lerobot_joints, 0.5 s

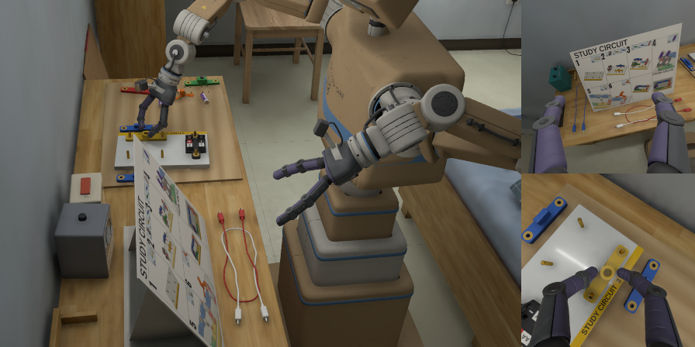R joints 109 26 -125 86 -39 -1 -149, 567 -198 58, 43 21 -88, 51 -86 5, 28, tips 0 -24 145, 0 21 146. L joints 68 128 -28 144 -50 13 -146, 324 444 327, 81 -4 -58, -14 -98 -12, 126, tips 0 75 146, 0 -74 147. Torso joints 396. Base. Camera 528 1270 1016, -15 -78 -60, -99 15 5
{"right_j1.pos": 109.1, "right_j2.pos": 26.2, "right_j3.pos": -125.5, "right_j4.pos": 85.9, "right_j5.pos": -38.9, "right_j6.pos": -0.7, "right_j7.pos": -149.2, "right_grip.pos": 22, "right_thumb_x.pos": 0.0, "right_thumb_y.pos": -23.5, "right_thumb_z.pos": 145.2, "right_index_x.pos": 0.0, "right_index_y.pos": 21.1, "right_index_z.pos": 146.4, "left_j1.pos": 68.1, "left_j2.pos": 128.3, "left_j3.pos": -27.7, "left_j4.pos": 143.9, "left_j5.pos": -49.8, "left_j6.pos": 13.3, "left_j7.pos": -145.5, "left_grip.pos": 100, "left_thumb_x.pos": 0.0, "left_thumb_y.pos": 74.6, "left_thumb_z.pos": 146.0, "left_index_x.pos": 0.0, "left_index_y.pos": -74.1, "left_index_z.pos": 146.5, "t1.pos": 396.2, "forward.pos": 0.0, "left.pos": 0.0, "turn_left.pos": 0.0}

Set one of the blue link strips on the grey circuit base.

{"right_j1.pos": 106.8, "right_j2.pos": 8.9, "right_j3.pos": -117.7, "right_j4.pos": 82.1, "right_j5.pos": -51.8, "right_j6.pos": -13.0, "right_j7.pos": -117.8, "right_grip.pos": 29, "right_thumb_x.pos": 0.0, "right_thumb_y.pos": -26.5, "right_thumb_z.pos": 146.2, "right_index_x.pos": 0.0, "right_index_y.pos": 26.6, "right_index_z.pos": 146.3, "left_j1.pos": 68.1, "left_j2.pos": 128.3, "left_j3.pos": -27.7, "left_j4.pos": 143.9, "left_j5.pos": -49.8, "left_j6.pos": 13.3, "left_j7.pos": -145.5, "left_grip.pos": 100, "left_thumb_x.pos": 0.0, "left_thumb_y.pos": 74.6, "left_thumb_z.pos": 146.0, "left_index_x.pos": 0.0, "left_index_y.pos": -74.1, "left_index_z.pos": 146.5, "t1.pos": 396.2, "forward.pos": 0.0, "left.pos": 0.0, "turn_left.pos": 0.0}
